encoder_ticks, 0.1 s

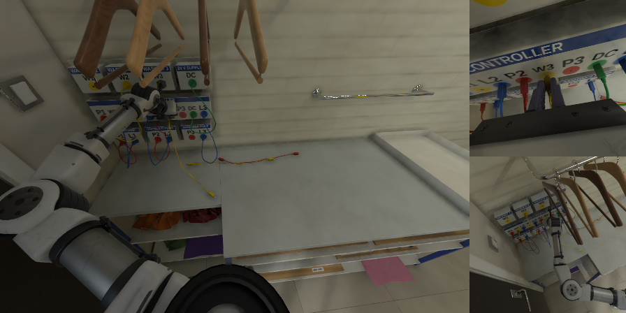R joints -64 100 81 82 -82 -55 -24, 934 214 273, 74 -1 -68, -1 -100 1, 12. Torso joints 571. Base. Camera 252 -9 610, 74 -8 -67, -11 -99 0
1319,3184,2975,2985,1119,1421,1779,12,571,0,0,2048

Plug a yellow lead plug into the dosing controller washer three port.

1338,3180,2976,2958,1123,1426,1789,7,571,0,0,2048
